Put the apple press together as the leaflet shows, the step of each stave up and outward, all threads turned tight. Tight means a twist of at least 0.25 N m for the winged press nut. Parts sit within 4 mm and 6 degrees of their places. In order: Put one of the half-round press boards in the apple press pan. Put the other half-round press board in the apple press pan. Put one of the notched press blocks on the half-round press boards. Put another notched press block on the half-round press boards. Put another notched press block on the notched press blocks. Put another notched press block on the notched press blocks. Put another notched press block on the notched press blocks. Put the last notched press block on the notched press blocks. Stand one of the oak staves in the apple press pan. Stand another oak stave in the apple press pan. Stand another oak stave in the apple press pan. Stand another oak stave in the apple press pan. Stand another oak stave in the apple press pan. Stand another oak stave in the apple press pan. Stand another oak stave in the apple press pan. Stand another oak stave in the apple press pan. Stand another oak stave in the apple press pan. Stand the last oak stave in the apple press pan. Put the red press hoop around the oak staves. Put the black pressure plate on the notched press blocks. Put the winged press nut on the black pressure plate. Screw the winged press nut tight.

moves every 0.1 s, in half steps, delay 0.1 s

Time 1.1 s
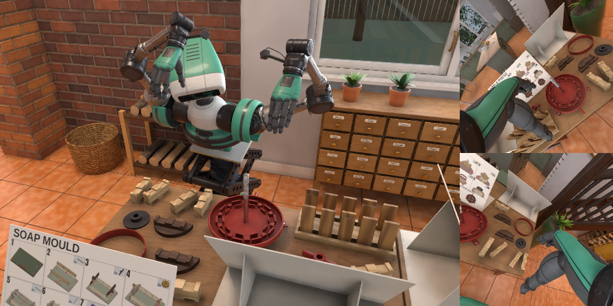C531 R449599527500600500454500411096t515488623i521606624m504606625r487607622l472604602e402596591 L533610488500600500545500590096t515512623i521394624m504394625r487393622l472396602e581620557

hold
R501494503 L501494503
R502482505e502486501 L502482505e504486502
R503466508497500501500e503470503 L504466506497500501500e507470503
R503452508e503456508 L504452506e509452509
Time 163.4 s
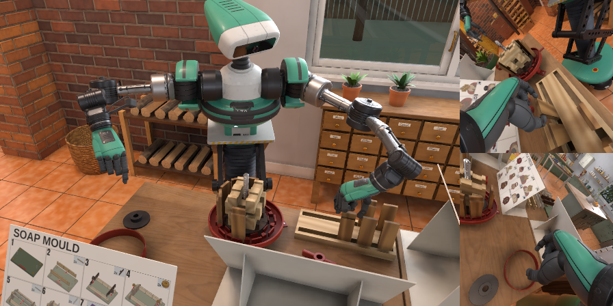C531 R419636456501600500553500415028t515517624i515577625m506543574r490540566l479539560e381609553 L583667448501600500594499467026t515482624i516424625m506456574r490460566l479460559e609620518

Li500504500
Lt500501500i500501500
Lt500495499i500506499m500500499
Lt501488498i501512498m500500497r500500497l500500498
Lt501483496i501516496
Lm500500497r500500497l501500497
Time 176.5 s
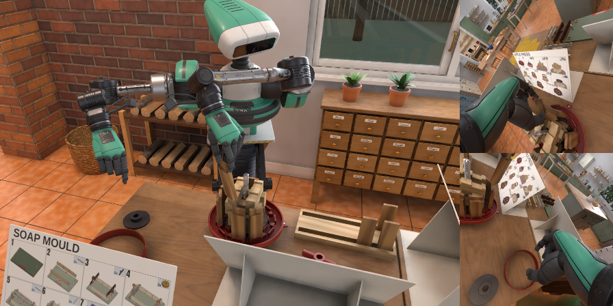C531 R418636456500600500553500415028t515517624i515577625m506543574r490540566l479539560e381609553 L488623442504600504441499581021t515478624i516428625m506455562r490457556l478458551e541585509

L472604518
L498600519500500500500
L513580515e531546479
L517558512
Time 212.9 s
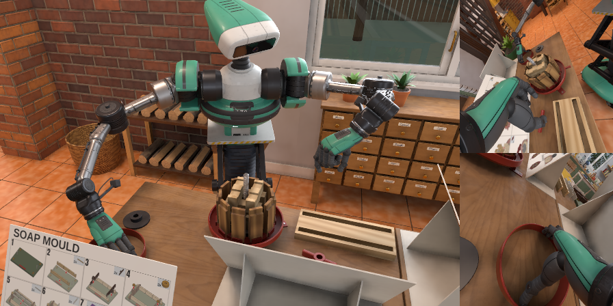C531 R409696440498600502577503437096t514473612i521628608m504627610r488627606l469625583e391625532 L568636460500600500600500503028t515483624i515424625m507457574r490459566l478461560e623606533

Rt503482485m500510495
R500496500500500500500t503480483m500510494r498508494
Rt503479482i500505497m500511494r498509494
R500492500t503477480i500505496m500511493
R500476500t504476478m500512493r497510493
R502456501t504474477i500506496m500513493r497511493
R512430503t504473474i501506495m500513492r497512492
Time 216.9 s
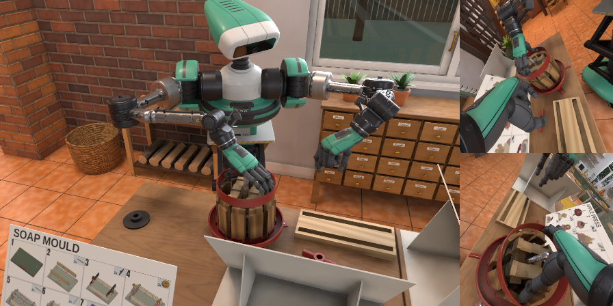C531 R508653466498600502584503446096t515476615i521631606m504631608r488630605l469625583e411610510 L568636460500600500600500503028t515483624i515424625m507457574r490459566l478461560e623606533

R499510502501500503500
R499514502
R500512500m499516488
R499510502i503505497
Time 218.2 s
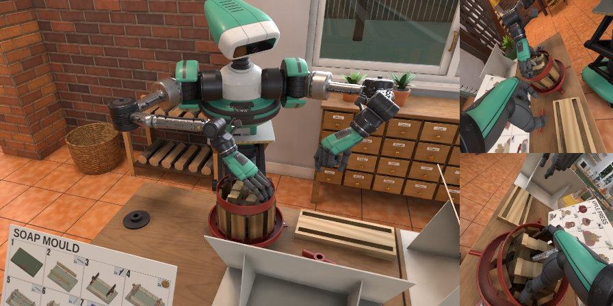C531 R508659466497600503584504446096t516475615i522630608m503630609r487629606l470624585e411612510 L568636460500600500600500503028t515483624i515424625m507457574r490459566l478461560e623606533

R505498498t500494497i499494505m501496504r500497503
R505498498t499497498i499493505m500495504r500496504l501496504
R503494499m500494505r500495504l501497503
R500484500l501498503
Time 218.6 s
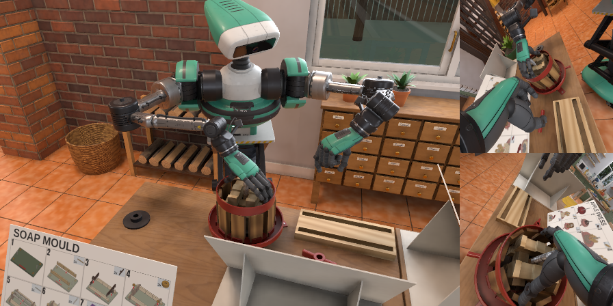C531 R509658465497600502584503446096t515472613i521622613m503626613r487624610l471619590e412612510 L568636460500600500600500503028t515483624i515424625m507457574r490459566l478461560e623606533

R499470502t500502501i500497501m501497500
R500452500t500515507i499490505m500495501
R500442500t501526511i499484507m500492502e505470498
R500444500t500496498i500504498m500502500
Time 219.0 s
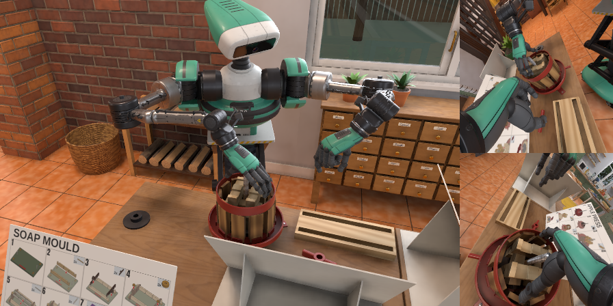C531 R509650465497600502584504446096t515486620i521612619m504618616r487622612l472617592e412609509 L568636460500600500600500503028t515483624i515424625m507457574r490459566l478461560e623606533

R499452502t500496499i500503499m500500501
R499474502t500485493i500510496m500503500
R500490500i500504498m500501500
hold
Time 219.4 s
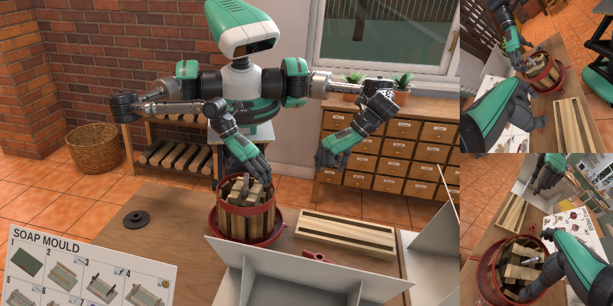C531 R509643465497600503584504446096t515475616i521620615m504621616r487622612l472617592e413606509 L568636460500600500600500503028t515483624i515424625m507457574r490459566l478461560e623606533

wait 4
R499500502
hold
hold
hold
Ri500500501
Rt500503502i501496504m501498502r500491504l500499500
Rt500508505i502491507m501493505r500459505l501480512
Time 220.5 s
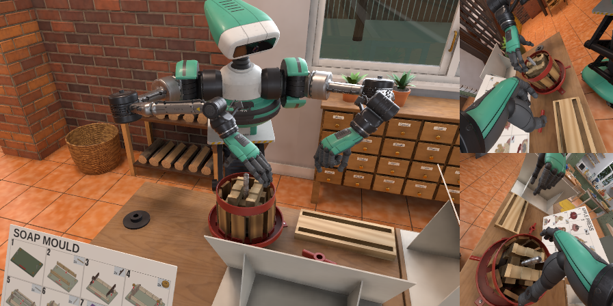C531 R509643466497600503584504446096t515473614i521621615m504621616r487622612l472617592e413606509 L568636460500600500600500503028t515483624i515424625m507457574r490459566l478461560e623606533

Rt498512508i502487508m502488508r502426480l504444509
Rt500511506i502489506m502488507r502434455l507428480
Rt503507503r504466453l506449454
Rt501503501r502493475l505481464
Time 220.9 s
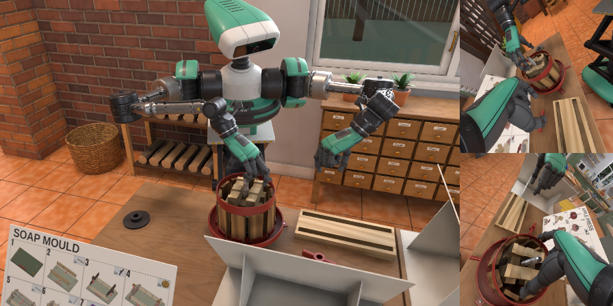C531 R509643466497600503584504446096t515486622i524607624m506609624r490542582l477546589e413606509 L568636460500600500600500503028t515483624i515424625m507457574r490459566l478461560e623606533

Rr500499492l501499482
Rr500500498
Rr500500498
hold
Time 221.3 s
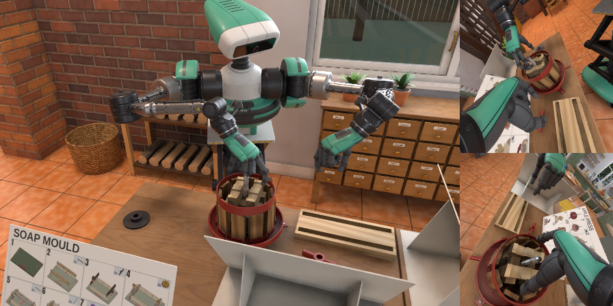C531 R509643466497600503584504446096t515488623i524606624m507607625r490540566l479539560e413606509 L568636460500600500600500503028t515483624i515424625m507457574r490459566l478461560e623606533

hold
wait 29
R482498485t500505501i500499500m500498500
R460498467t500513502i500494501m500493500
R427500453500498500500t500517501i500489501m500488500
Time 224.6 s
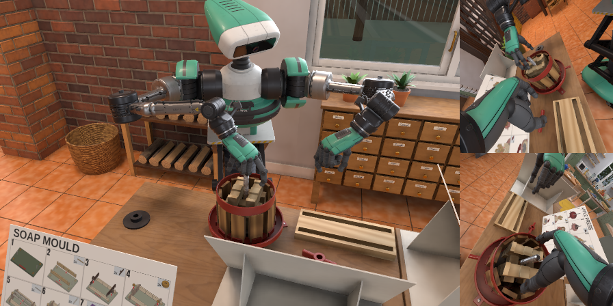C531 R505643462497600502584504446095t515493624i524603625m506604625r490540566l479539560e411606510 L568636460500600500600500503028t515483624i515424625m507457574r490459566l478461560e623606533

R398504454500496500500t500514500i500486500m500487500
R375512470500492500500t500512500i500488500m500487500e437514552
R366520490498488499500i500488500m500488500e432514563
R368536510498484499500t500510500i500497500m500498500e428520577
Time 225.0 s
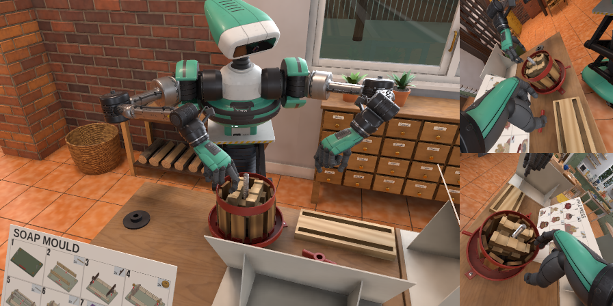C531 R478646456497600501587503452059t515511624i524584625m506585625r490540566l479539560e399609520 L568636460500600500600500503028t515483624i515424625m507457574r490459566l478461560e623606533

R374552522499484497500t501519498i499493500m500495500r500501498l500500498e435524580
R380564531499484497500t500501500i500496500m500496500r500501500l501500500e442520584
R385572536501484498500m500495500r500500501l500500501
R388574539501482498500m500497500l500500501
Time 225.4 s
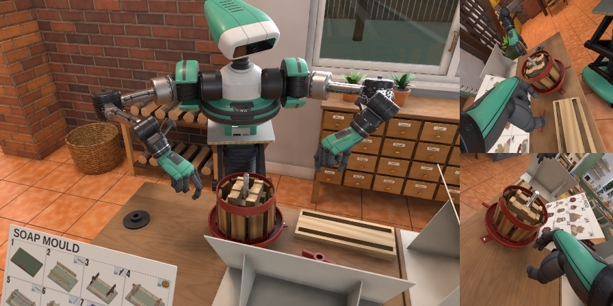C531 R456658462499600500592501461049t515517624i524580625m506582625r490540566l479539559e387614538 L568636460500600500600500503028t515483624i515424625m507457574r490459566l478461560e623606532

R388572539500484500500
R387570541500488500500
R389570542500492500500
R396570541
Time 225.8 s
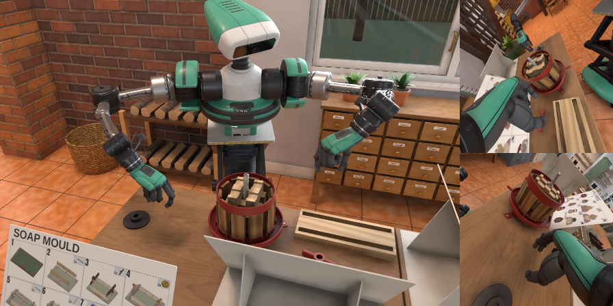C531 R431674472500600500595500469052t515514624i524580625m506580625r490540566l479539560e381615552 L568636460500600500600500503028t515483624i515424625m507457574r490459566l478461560e623606532

R406566538500498500500
R424552531
R448538522
R467524514
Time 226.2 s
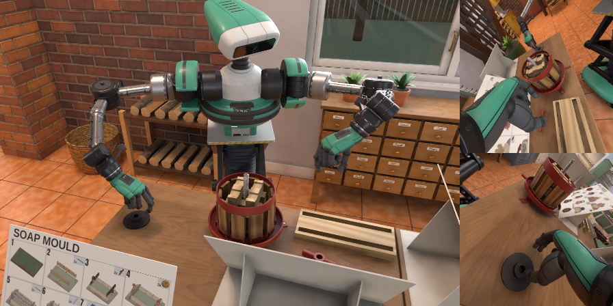C531 R417684477500600500595499470052t515514624i524580625m506580625r490540566l479539560e380614560 L568636460500600500600500503028t515483624i515424625m507457574r490459566l478461560e623606532

R478516510
R489508506
hold
hold
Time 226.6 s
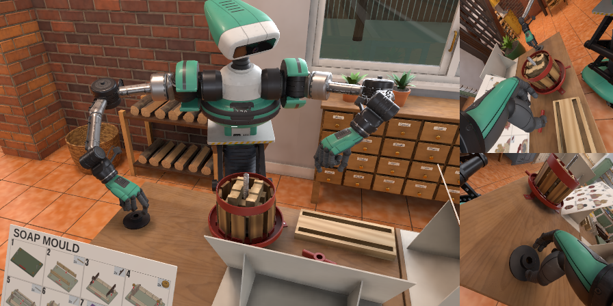C531 R414686479500600500595500470052t515514624i524580625m506580625r490540566l479539560e380614561 L568636460500600500600500503028t515483624i515424625m507457574r490459566l478461560e623606532

hold
R503516499
R503530499
R502536501
R500530500
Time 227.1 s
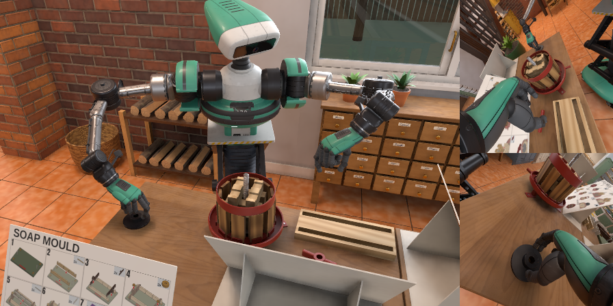C531 R415691478500600500595500470052t515514624i524580625m506580625r490540566l479539560e380615560 L568636460500600500600500503028t515483624i515424625m507457574r490459566l478461560e623606532

R501518503
hold
hold
hold
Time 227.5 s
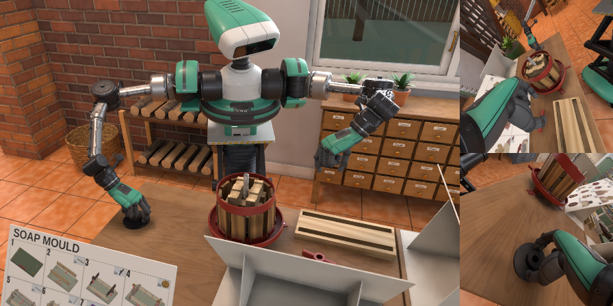C531 R415693479500600500595500470052t515514624i524580625m506580625r490540566l479539560e380615559 L568636460500600500600500503028t515483624i515424625m507457574r490459566l478461560e623606532

Rt500503500i500497500m500497500
Rt500505500i500495500m500495500
Rm500495500
Rt500505500i500495500m500495500
Rt500504500i500495500m500495500
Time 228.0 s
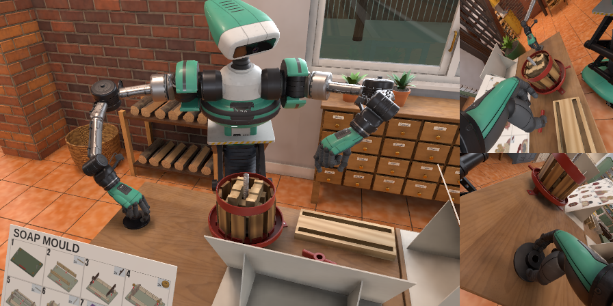C531 R415693479500600500595500470043t515517624i524575625m506574625r490540566l479539560e380615559 L568636460500600500600500503028t515483624i515424625m507457574r490459566l478461560e623606532

Rt500504500i500495500m500495500
Rt500505500i500495500m500495500
Rt500505500i500495500m500500501
Rt500505500i500495500m500501500
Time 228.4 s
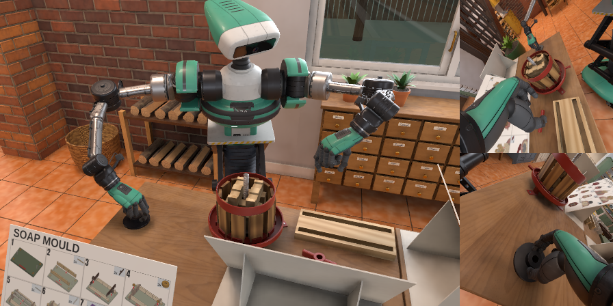C531 R415693479500600500595500470035t515520625i524569626m506571626r490540566l479539560e380615559 L568636460500600500600500503028t515483624i515424625m507457574r490459566l478461560e623606532

Rt501506499i500498499m500496499r500500499
Rt501516496i499493498m500491497r500500497l500500498
Rt502525493i498488497m499488496l501500497
Rt501518496i499491498m499491497r500500497
Rt501518496i499491498r500500497l501501497
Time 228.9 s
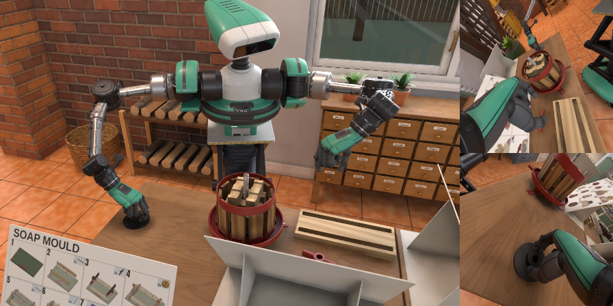C531 R415693479500600500595500470032t515522624i524569625m506570625r490540563l479539557e380615559 L568636460500600500600500503028t515483624i515424625m507457574r490459566l478461560e623606532

R501496498t501517496r500500497
R501486498r500500497l500500498
R505470498r500500497l500500498
R520450496t501520495m500490497l500500498
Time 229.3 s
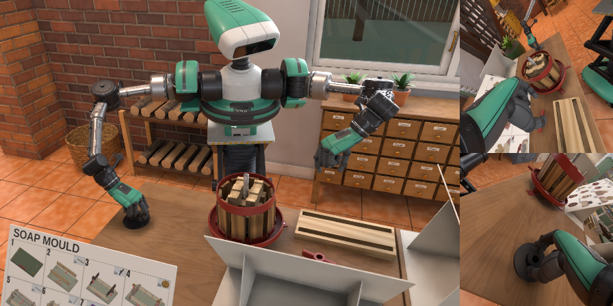C531 R415691478500600500595500470032t515522624i524569625m506570625r491540559l479540554e380615560 L568636460500600500600500503028t515483624i515424625m507457574r490459566l478461560e623606532

R540436494t502522494i498489497m500489496r500501498l500501498
R568420491t502525493i498488497m500488496l500501498
R585410488r499501498
R597406485r499501499l500501499
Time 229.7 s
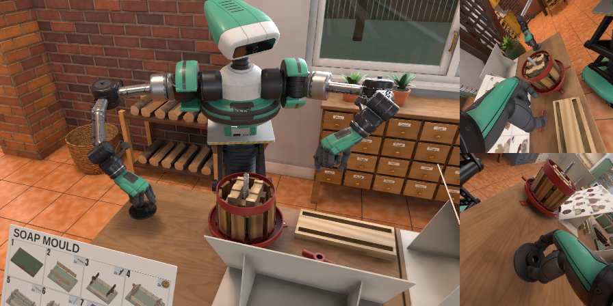C531 R427676477500600500595500470031t515523624i524568625m506569625r490541557l479541552e380614559 L568636460500600500600500503028t515483624i515424625m507457574r490459566l478461560e623606532

R601406485e507496459
R606408484r500502499e512494449
R608412485
R610418484
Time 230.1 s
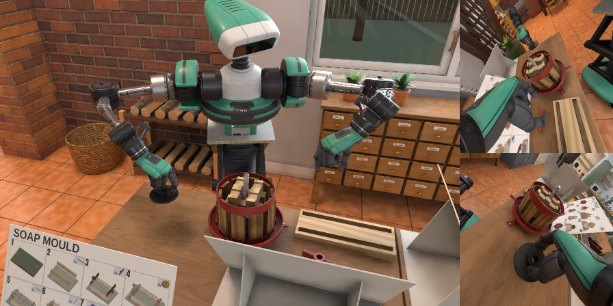C531 R449658473500600500595500470031t515523624i524568625m506570625r490543556l478542551e382613549 L568636460500600500600500503028t515483624i515424625m507457574r490459566l478461560e623605533

R611420482
R614420481
R614422481e548480414
R616426482499502497500e556474416
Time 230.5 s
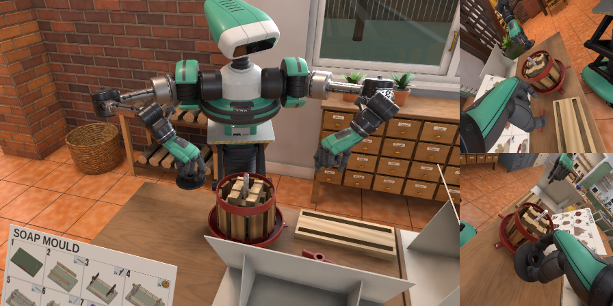C531 R472642469500600500595500470031t515523624i524568625m506570625r490543556l478542551e391611531 L568636460500600500600500503028t515483624i515424625m507457574r490459566l478461560e623606533

R618432481e567474416
R618450483e573478421
R612470485e572476434
R590492490
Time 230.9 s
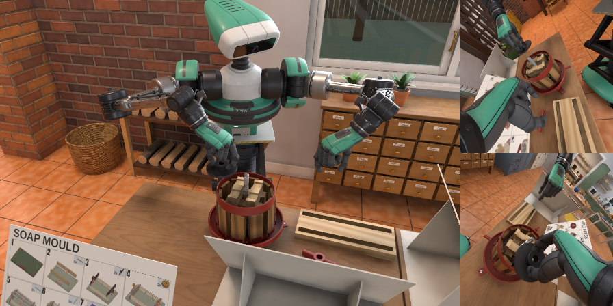C531 R496633465500600500595500469031t515523624i524568625m506570625r490543556l478542551e405606515 L568636460500600500600500503028t515483624i515424625m507457574r490459566l478461560e623606533

R564500494
R539506496
R525504498
R518502499
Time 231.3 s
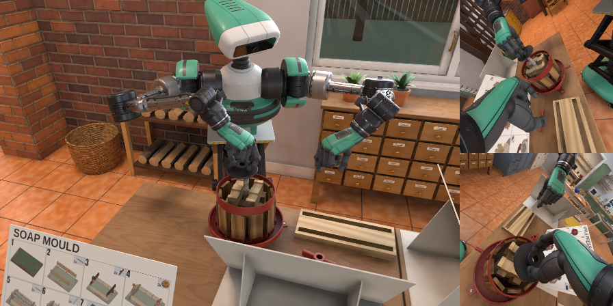C531 R506633464500600500595500469031t515523624i524568625m506570625r490543556l478542551e412605510 L568636460500600500600500503028t515483624i515424625m507457574r490459566l478461560e623606533

R513502500
hold
R502498501
hold
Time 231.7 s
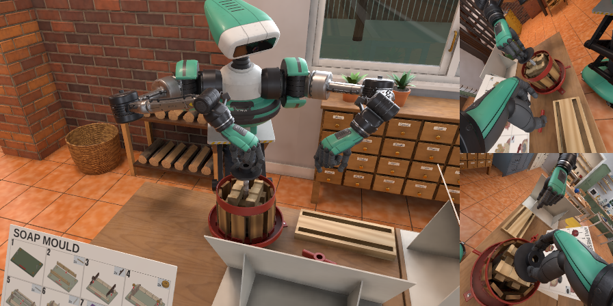C531 R508634463501600500595499469031t515523624i524568625m506570625r490543556l478542551e413606509 L568636460500600500600500503028t515483624i515424625m507457574r490459566l478461560e623606533

hold
R501504503
R503510503497500501500
R501514503
R499512502
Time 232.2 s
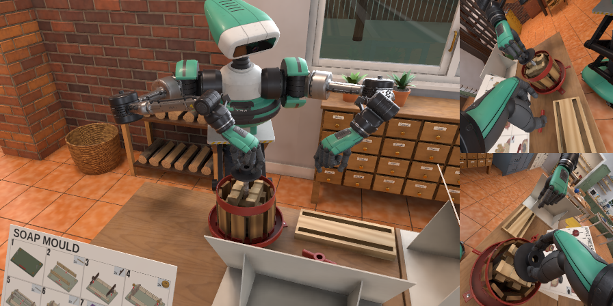C531 R508636464500600499595499469031t515523624i524568625m506570625r490543556l478542551e413606509 L568636460500600500600500503028t515483624i515424625m507457574r490459566l478461560e623606533

R499516502
R499520502
R499530502
R499538502
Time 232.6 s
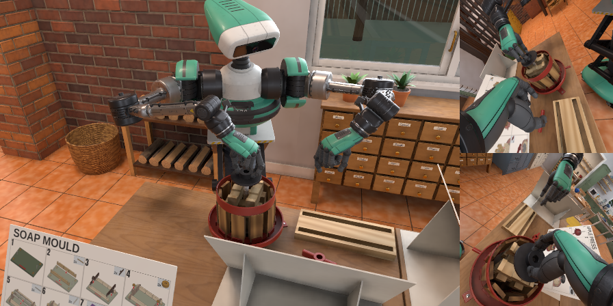C531 R508643464500600499595499469031t515523624i524568625m506570625r490543556l478542551e412609510 L568636460500600500600500503028t515483624i515424625m507457574r490459566l478461560e623606533

R499538502
R500530500e497508501
R500522500e497504501
R500514500e500504500
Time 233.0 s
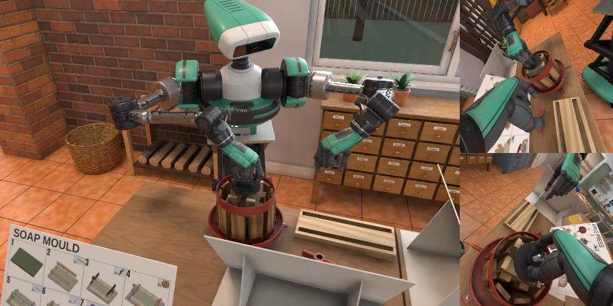C531 R508649464500600499595499469031t515523624i524568625m506570625r490543556l478542551e412611510 L568636460500600500600500503028t515483624i515424625m507457574r490459566l478461560e623606533

R501506503e497502503
hold
hold
hold
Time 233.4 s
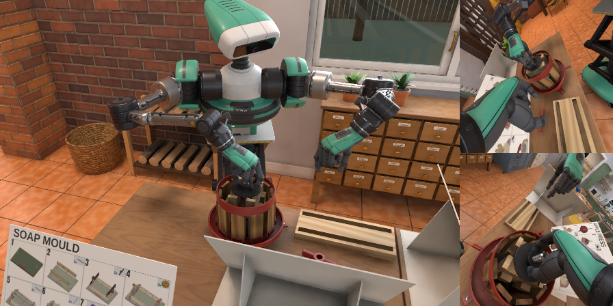C531 R508650464500600499595499469031t515523624i524568625m506570625r490543556l478542551e411611510 L568636460500600500600500503028t515483624i515424625m507457574r490459566l478461560e623606533

hold
Lt500503501i501495501m499500505
Lt499512502i503486502m498495523
Lt500521500i505477500m498473543
Lt500523498i505481499m501448543
Lt500517497i502486497m502446525
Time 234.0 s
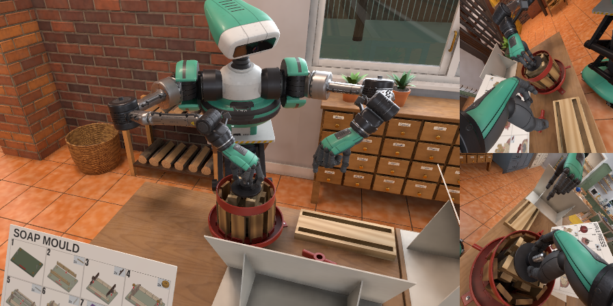C531 R508650464500600499595499469031t514523624i524568625m506570625r490543556l478542551e411611510 L568636460500600500600500503062t515500625i520404626m505442611r490459566l478461560e623606533

Li504494498m501467505
Lm500484499
hold
hold
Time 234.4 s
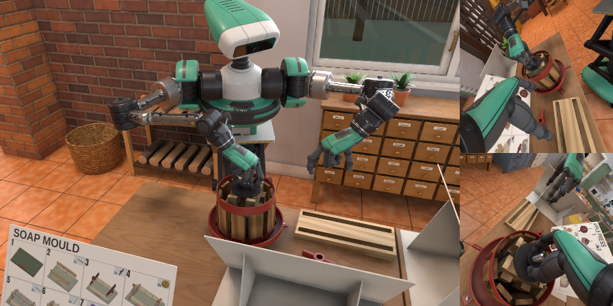C531 R508650464500600499595499469031t514523624i524568625m506570625r490543556l478542551e411611510 L568636460500600500600500503096t515512623i524398626m506395625r490459566l478461560e623606533

hold
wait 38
Rt501519495i499490497m500490497 L499510493t500492502i500499500m500503501
R500500500t500507499i499496499m500496499 L497524483500496500500t500487502i500505500m500509501
Rt500499500i500501500m500501500 L494542471500484500500t500484501i500509499m500513500
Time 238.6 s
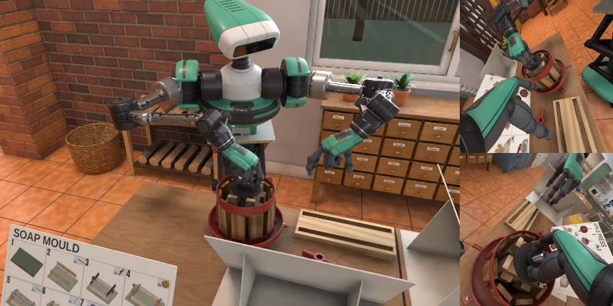C531 R508650464500600499595499469032t514522624i524569625m506570626r490543556l478542551e412612510 L568639458500600500600500504091t515505624i524400626m506398626r490459566l478461560e623606532

Rt500499500m500501500 L490556460500470500500t500488500i500510499m500511500
Rt500499500i500502500m500502500 L487570452500458500500t500490500i500510500m500511500
R500498500t500498500i500502500m500502500 L485580447500448500500t500488500i500512500m500512500
R499482502t500496500i500506500m500505500r500500501l500500501 L485586447500444500500t500494500i500512500m500512500e496516494
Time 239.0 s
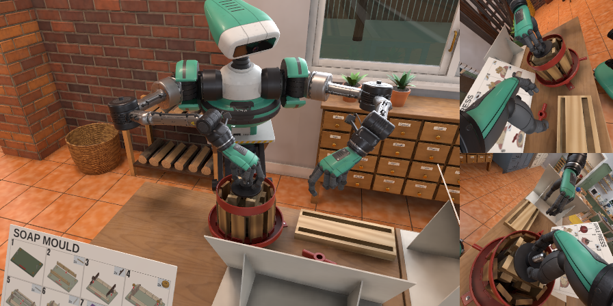C531 R508650464500600499595499469037t514520624i524571625m506572626r490543556l478542551e412611510 L565652449500600501595500531060t515489625i524415626m506414626r490459566l478461560e622610530

R499462502t500494500i500507500m500506500r500498504 L485584447500444500500t500496500i500504500m500505500e494514493
R495436502t501496500r500499503l501498505 L487584446498442499500t500498500i500503500m500505500e489514486
R487420505r500498506l500499503 L489584447498442499500t500502500i500501500m500501500e483516479
R468416507500502500500i500501500l501497504 L487578450498448499500t500497499i500504499m500503499e479514477
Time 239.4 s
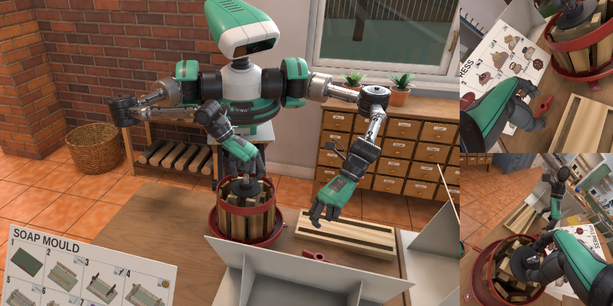C531 R507638464500600498595499469048t515515624i524578625m506578626r490541560l478540555e411607510 L563670438500600501576499566050t515486625i524421625m506421626r490459566l478461560e619613527

R448426514502504501500r500500504l501498503 L489574457497454501500t500498500i500501500m500502500e478514475
R421444519502508501500r500500502 L491558463497466501500t500495500i500502500m500503500
R400466522502510501500t500501500r500500502 L494544471498478499500t501490499i500505500m500506499r500500497l501500498
R384490524502512501500r500500502l500501501 L494528480498488499500t500501500i500499500m500499500r500501500l501500500
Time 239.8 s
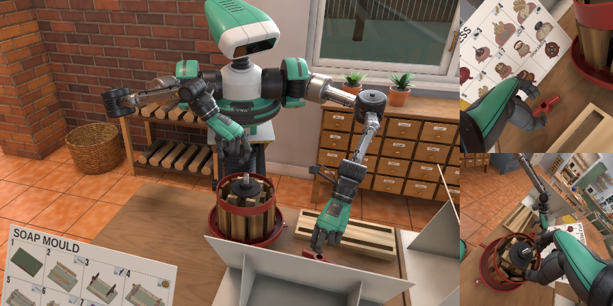C531 R492626468500600499593499464048t515515624i524578625m506578626r490540565l479538558e402604518 L561683430499600501557499582040t515480624i524425625m506425625r490459565l479461559e614616522

R376512522502514501500e424512586 L495520487i500498500r500500501
R374530522502514501500l500501501e427512597 L499510493l500500501
R378538521502512501500 Lt500502500
R397538519502510501500l500500501 L500500500
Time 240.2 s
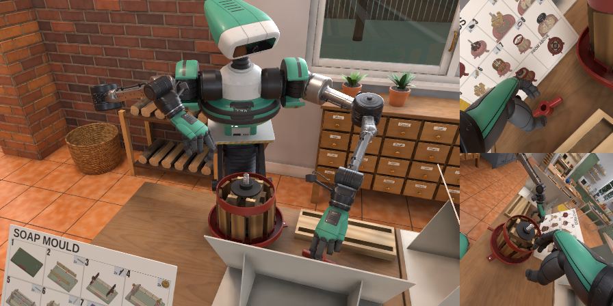C531 R467631472500600499589499455048t515515624i524578625m506578626r490541566l479539559e387607537 L560686429499600501555500583046t515484624i524423625m506422625r490460566l479461560e613617520

R419528514502506501500
R442518507502504501500
R463512505
R481506502
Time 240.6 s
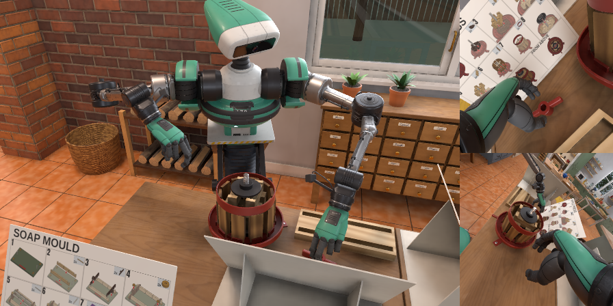C531 R454636474500600500588500452048t515515624i524578625m506578626r490541566l479539560e383609548 L560686429499600500555500583046t515484624i524423625m506422625r490460566l479461560e613617520

hold
R500500500
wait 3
L500498500
hold
hold
L500510500
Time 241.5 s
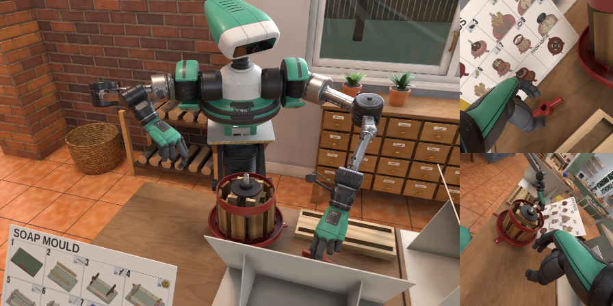C531 R453636475500600500588500452048t515515624i524578625m506578626r490541566l479539560e383609548 L560685428499600500555500583046t515484624i524423625m506422625r490460566l479461560e613617520

L498520499499500497500
L498528499
L498528499
L502526501
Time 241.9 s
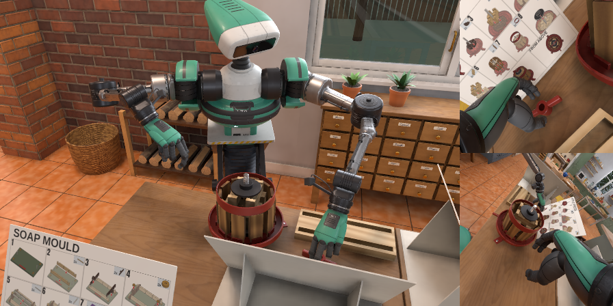C531 R453636475500600500588500452048t515515624i524578625m506578626r490541566l479539560e383609548 L560690428501600500556500583046t515484624i524423625m506422625r490460566l479461560e612619520

L502520501
L500510500
hold
hold
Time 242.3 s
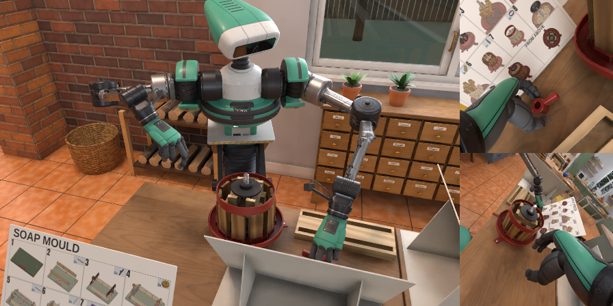C531 R453636475500600500588500452048t515515624i524578625m506578626r490541566l479539560e383609548 L560693428500600500555500583046t515484624i524423625m506422625r490460566l479461560e611621519

hold
Lt500495500i500505500m500505500
hold
Lt500495500i500505500m500505500
Lt500496500i500504500m500505500
